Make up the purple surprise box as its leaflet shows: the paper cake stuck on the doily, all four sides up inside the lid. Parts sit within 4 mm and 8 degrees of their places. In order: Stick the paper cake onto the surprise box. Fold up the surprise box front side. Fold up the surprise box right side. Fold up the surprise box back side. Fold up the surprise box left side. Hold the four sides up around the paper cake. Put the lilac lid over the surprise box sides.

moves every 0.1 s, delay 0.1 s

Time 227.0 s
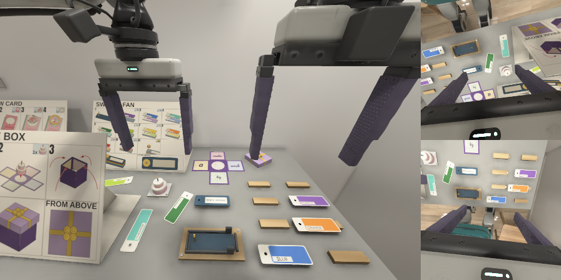C528 R534532295500600500599500489128e590480249 L469541316500600500401500511128e408487275

hold
B500500504
B499500514
B497500528
R499500500 B495500542
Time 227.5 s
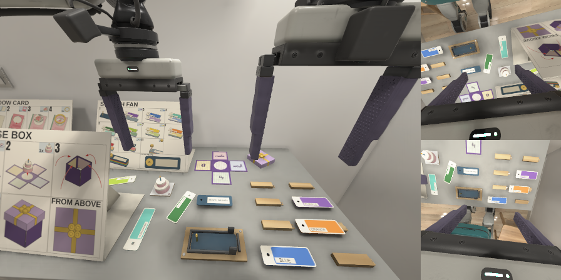C528 R534532295500600500599500489128e590480249 L469541316500600500401500511128e408487275

L498500499 B494500554
R499500500 B493500563
B493499569
B493499573
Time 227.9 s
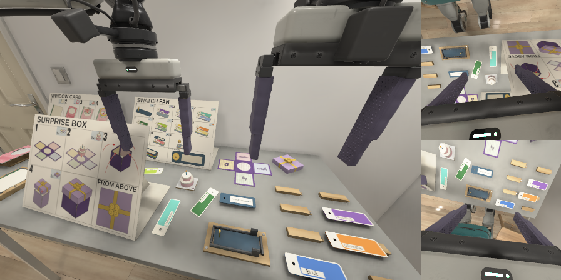C528 R533532296500600500599500489128e590480249 L469541316500600500401500510128e408487274

R500500500 B493499573
B492500570
B493500565
B494500558
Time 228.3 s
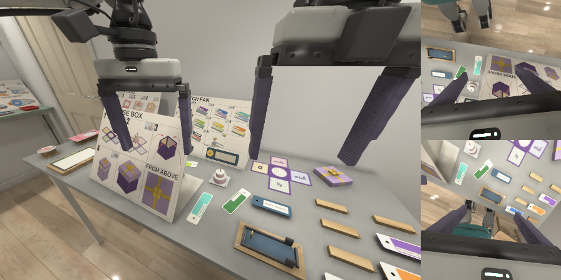C528 R533532296500600500599500489128e590480249 L469541316500600500401500511128e408487275

B495499547
R501500500 B496500534
L501499500 B498500520
L501500501
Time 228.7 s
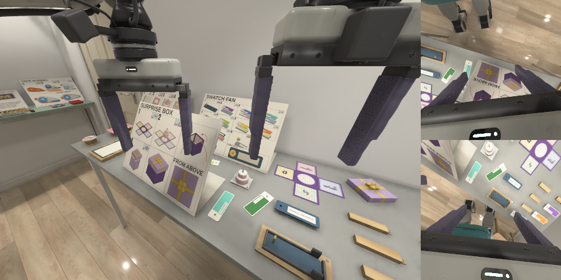C528 R534532296500600500599500489128e590480249 L469541316500600500401500511128e408487275

R501500500
hold
hold
L500500500
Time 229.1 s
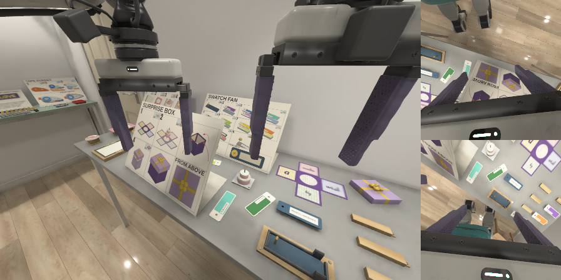C528 R534532295500600500599500489128e590480249 L469541317500600500401500511128e408487275

hold
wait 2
R511498511500503500460 L502501499498496497500
R522497523500505500460 L504503497495492493500
R530502533500507500460 L506505495493490490500
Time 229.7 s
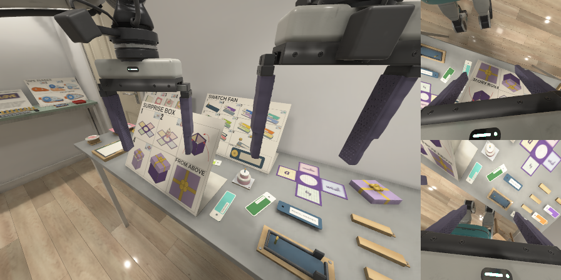C528 R537531299500600500599500486128e592481250 L470542316503600498400503506128e407488275

R532507540500508500500e503509513 L508506493493489490500
R531510545500508500460e498509517 L511506490492488490500
R528511547501508499460e493511521 L514506488492488489500
R523514549501508499460e488513526 L516507487493488489500
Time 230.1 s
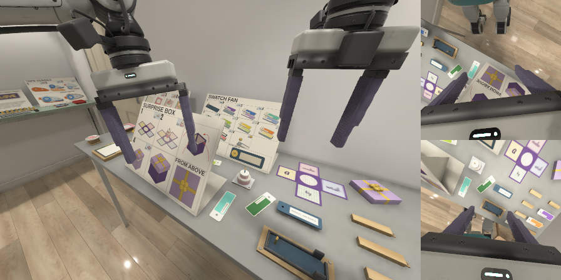C528 R550534316499600499597500475078e591486258 L474544312520597489402518488128e401492275

R517516550501508499500e482515529 L518508486493488489500
R511520551501509500500e477518532 L520509486492488489500
R505523551501509500500 L522510486492488489500
R497528549501508499500 L524510486493488489500
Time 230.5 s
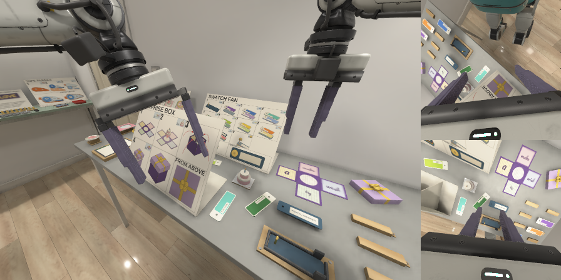C528 R557542338499600499593500462048e581494272 L482548307538591484411531468128e395496274

R490532545501508499500 L525510485493488488500e489508497
R480535537502508499500 L527510486492488488500e491507498
R472538528502508500500 L528510487492488489500
R465538514501508500500 L530512488493488489500
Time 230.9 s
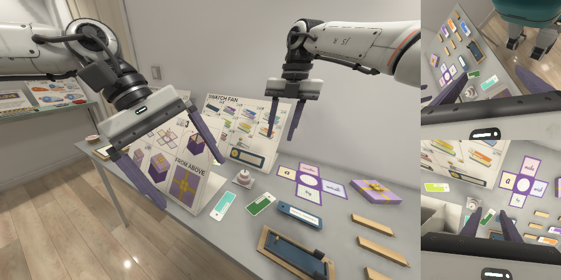C528 R553554353500600499588500453048e569505283 L492552301553583483422540451128e392499274

R460537502501508500500 L531513489493488489500
R461536492501508500500 L532512491493489489500
R466535487501507500500 L533512493493489488500e503505508
R478530489500505500500 L534514495493488488500
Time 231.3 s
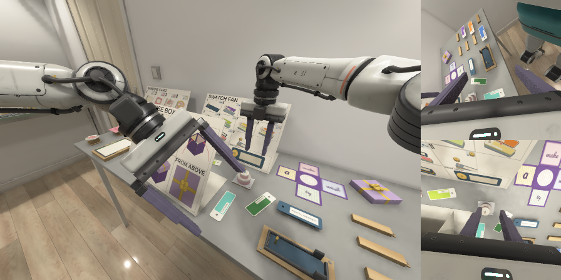C528 R536572355500600500581499441048e565509286 L508558296571569486442545432128e392502277

R491523494500503501500 L533514497493488489500
R498514498 L529512500494490490500
L524509501496492492500
R499499500500500500500 L513505501498495496500
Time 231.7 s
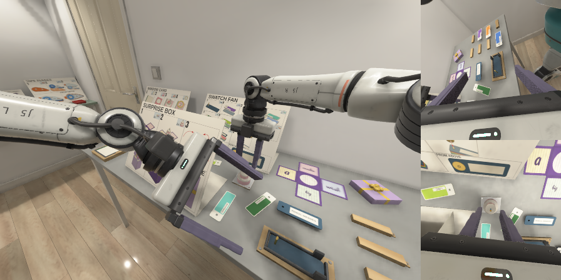C528 R531581352500600500578500438048e566510286 L520563295581558491460545420128e395504281

L504502500
hold
R500500500
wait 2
R500510500500500500497e500500499
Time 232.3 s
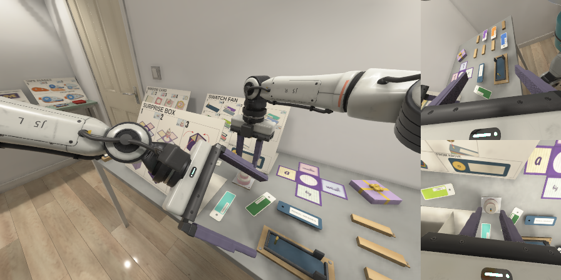C528 R531581352500600500578500438048e566510286 L523564295584555494465545418128e397504283

R499519499
R499523499
R500521500500500500497
R500518500
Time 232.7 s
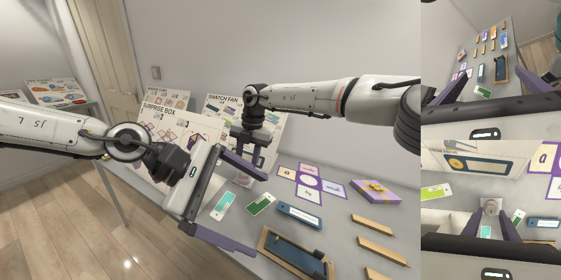C528 R531588352500600500578500438042e567513287 L523564295584555494465545418128e397504283

R501513500500500500497
R500508500
R500503499500500500497
hold
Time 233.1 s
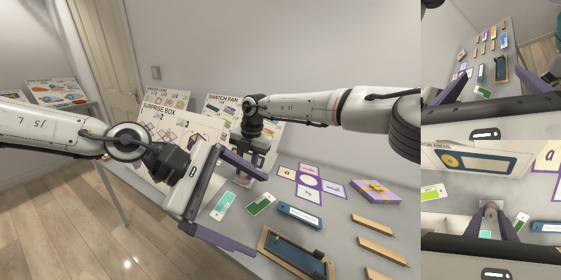C528 R531593352500600500578500438036e567514288 L523564295584555494465545418128e397504283

R500499500501500500497
hold
R500500501500500500497
hold
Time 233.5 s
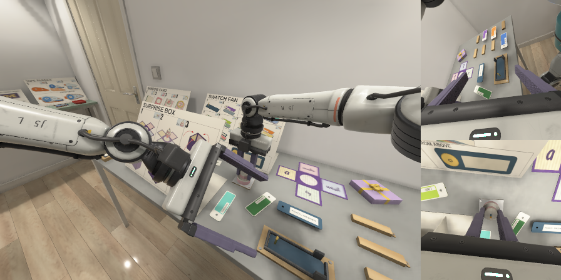C528 R531593352500600500578500438031e568514287 L523564295584555494465545418128e397504283

hold
R504485502500502500497 L513505503497496496500
R510470505500505500500 L526510505495492492500
R523465511500509500500 L532513508494489489500
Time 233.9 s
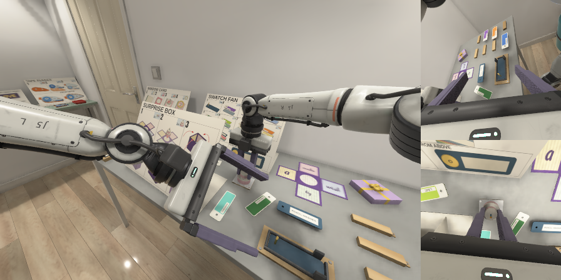C528 R532589353500600500577500436031e568512287 L527566296586551496470544415128e401506286

R535468515500512500500 L534513511493488488500
R544472514500513500500 L535513515492488488500
R548477510500513500500 L534513518493488488500
R551483506500513500500 L533512521493487488500
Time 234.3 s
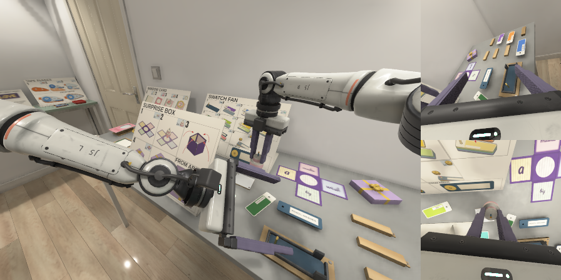C528 R545577358500600500567500425031e569512286 L540571300592538505489538408128e410513295

R553489502500514500500 L531511524492487488500
R554498500500514499500 L529509526492487488500e522546516
R554505499500513499500 L527508527493487488500e521548512
R553512497500513500500 L524507528493488488500e521546508
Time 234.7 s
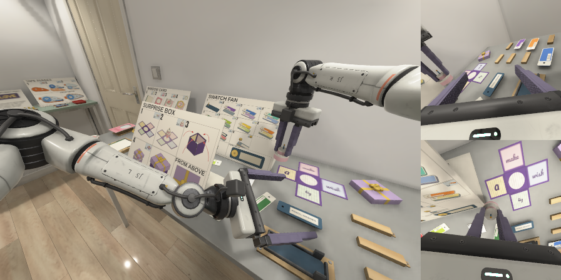C528 R571572359500600500548500412031e580513284 L555576311595521521515526405128e423534304

R552517495500513500500e530510495 L521504528493488487500e519542505
R547521491500513499500e536510490 L517501525493488487500e517538501
R539525487500512499500e535508487 L513499522492488488500e516534498
R523526490500509500500 L507497517493489489500e512528498
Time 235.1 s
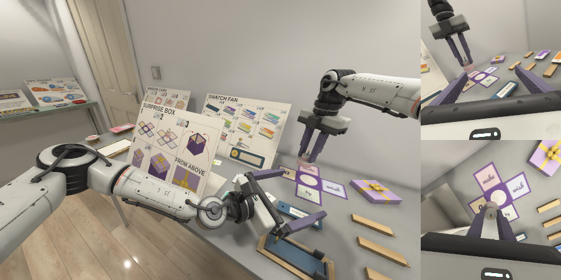C528 R590579357500600500532500405031e590517282 L563577321594508534533513406128e429547306

R508523495500506500500 L503495510495491491500
R500514499 L500496505497495495500
R500504500500501500500 L500499502499498498500
hold
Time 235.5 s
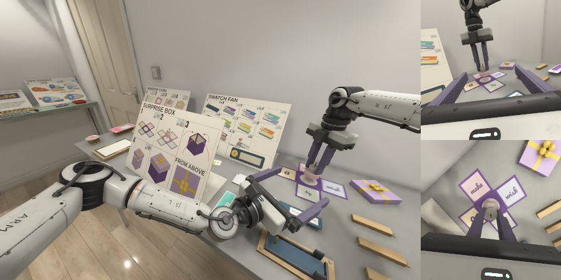C528 R596588354500600500522500402031e597520279 L565576326589500546546500411128e433556305

hold
R500500500
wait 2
R499506500
R499512500
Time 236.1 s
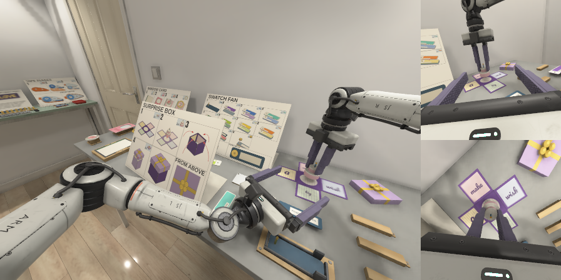C528 R597588354500600500522500402031e598520279 L565576326589499546546500411128e433556305

R499514500
R500511499
R500508500
R500506500
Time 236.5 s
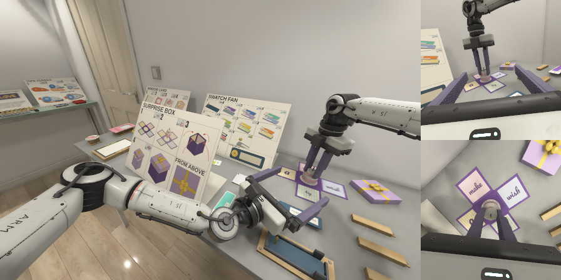C528 R596594354500600500522500402031e599522279 L565576326589500546546500411128e433556305

R499505500
R500505500
L500500500
hold
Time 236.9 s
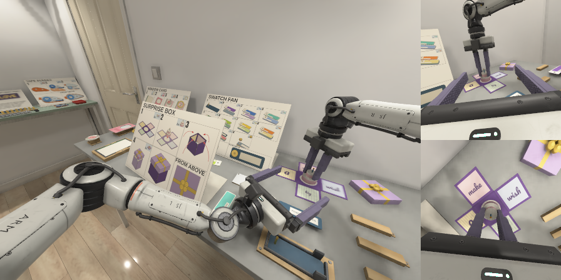C528 R596595354500600500522500402031e599522279 L565576326589499546546500411128e433556305

R499502500
R499497500
R499485500
R500470499500499500500
R502458493500495500500
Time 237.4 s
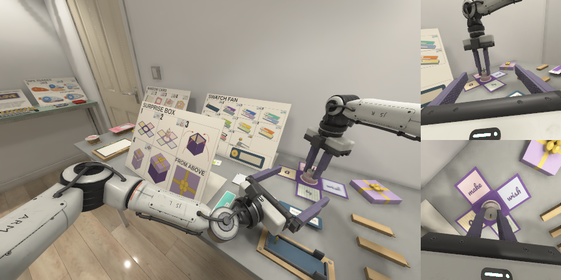C528 R596590354500600500522500402031e598520278 L565576326589500546546500411128e433556305

R504452487500491500500
R504451481500488500500
R502455478500486500500e508475481 L502500501
R499465480499488500500 L512500506
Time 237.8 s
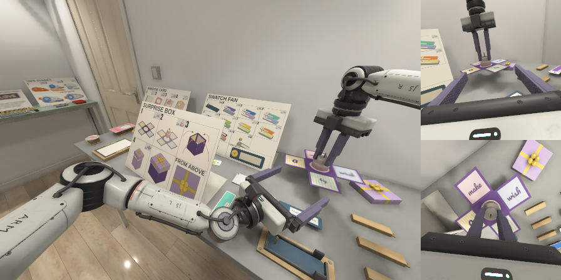C528 R597570348500600501536501407031e601510271 L565576326589499546546500411128e433556305

R496476485499492500500 L525500513
R496488493499496500500 L538500519
R499496497 L545500523
L548501524
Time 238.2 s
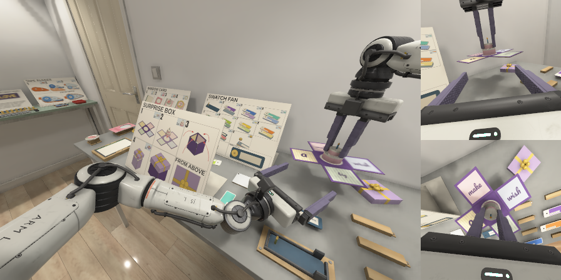C528 R596561342500600500546500411031e602506269 L578575333589499546546500411128e447557304

L548501524
L541500520
L531501516
L520500511
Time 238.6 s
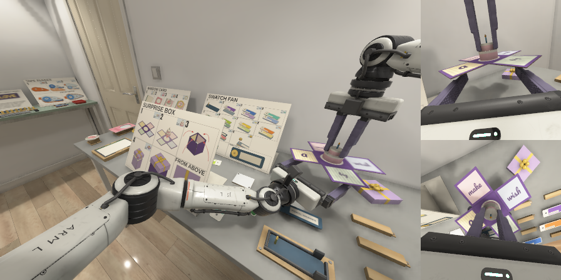C528 R596561342500600500546500411031e602506269 L595575342589499545545500411128e462560300

L512500506
L506500503
hold
hold
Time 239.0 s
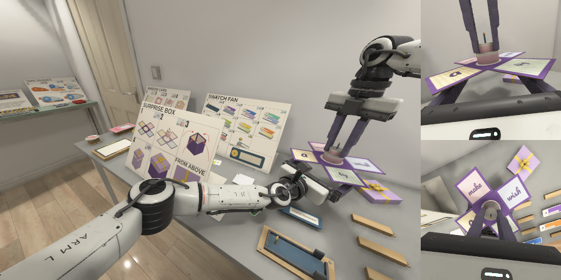C528 R596561342500600500546500411031e602506269 L601575345589500546546500411128e469562297

hold
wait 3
R500507501
R501514501501500501500
R502516500
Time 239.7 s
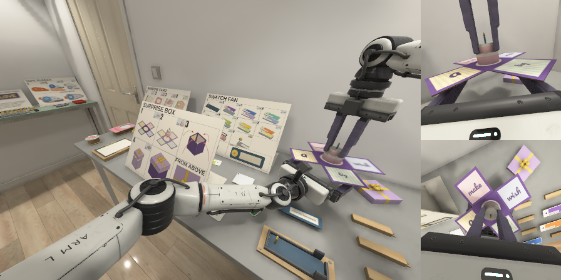C528 R596563343500600500546500411031e603507268 L601575345589500546546500411128e469561297

R501513499
R499511500
R499512500
R500514500 L500498500500500500500
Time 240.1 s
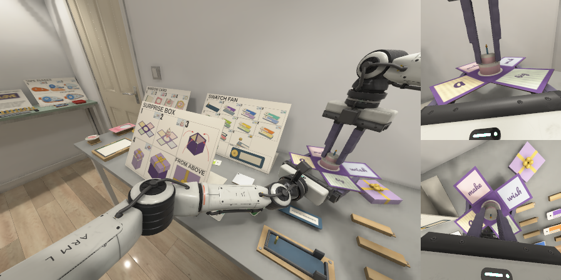C528 R597567342499600501546501411031e605508268 L601576345589500546546500411128e469562297

R501515499
R501516499 L501495499
R501516499
R500512500
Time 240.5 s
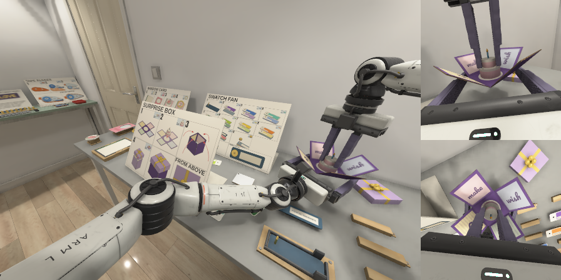C528 R597572343499600501545501411031e607510267 L601576345589500546546500411128e469561297

hold
hold
hold
R500504499 L500500500500500500493
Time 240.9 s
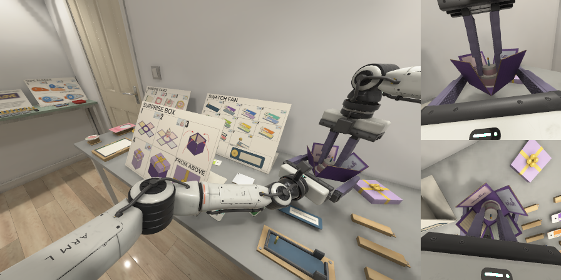C528 R597574343499600501546501411031e607511268 L601575345589500546546500411128e469561297

R500505499 L500500500500500500490
R500506500
R501507500 L500500500500500500494
R501507500 L500500500
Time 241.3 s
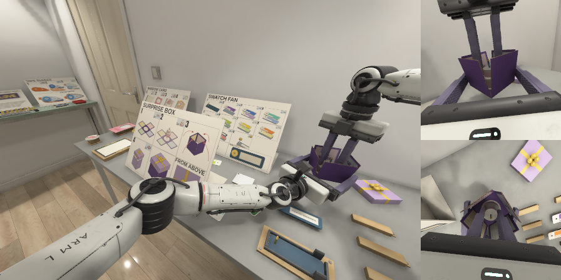C528 R597575343499600501545501411031e607512268 L601575345589500546546500411115e469561297

R500506500
R500505500
R500505500 L500500500500500500496
hold
